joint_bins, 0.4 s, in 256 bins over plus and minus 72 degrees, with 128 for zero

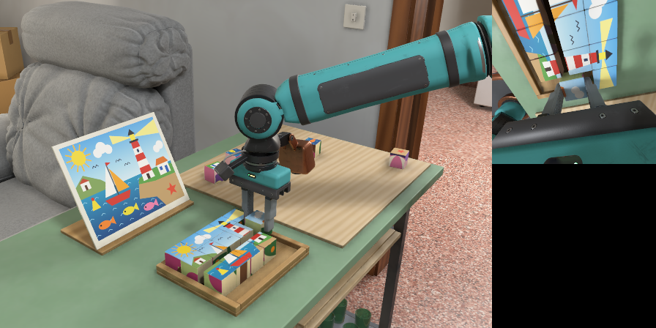R joints -29 7 103 0 70 119, 626 315 57, 0 0 -100, 100 1 0, 39. Camera 114 1014 577, 56 -72 -42, -79 -62 1

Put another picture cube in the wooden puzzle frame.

128 129 130 128 126 128 77
